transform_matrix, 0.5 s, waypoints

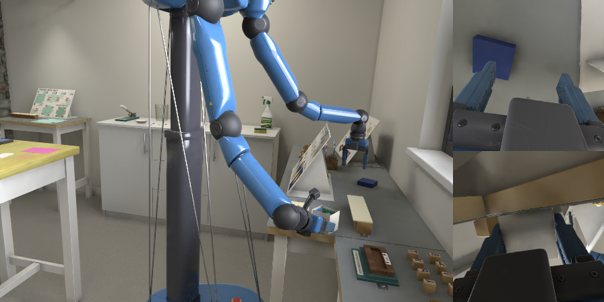R 464 -99 848, 30 88 -37, -95 32 0, 66. L 499 515 912, 1 0 -100, -98 20 -1, 86. Base. Camera 623 -1194 1318, -41 88 -22, 90 43 4
right matrix: -0.122 -0.947 0.298 0.464 -0.350 0.322 0.879 -0.099 -0.929 0.002 -0.371 0.848; gripper: 0.066
left matrix: -0.198 -0.980 0.006 0.499 -0.980 0.198 0.002 0.515 -0.003 -0.006 -1.000 0.912; gripper: 0.086
base: 0.000 0.000 0.000

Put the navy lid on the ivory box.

right matrix: -0.108 -0.958 0.266 0.454 -0.355 0.287 0.890 -0.104 -0.929 0.001 -0.371 0.847; gripper: 0.062
left matrix: -0.198 -0.980 0.005 0.499 -0.980 0.198 0.001 0.516 -0.002 -0.005 -1.000 0.911
base: 0.014 0.022 -0.037
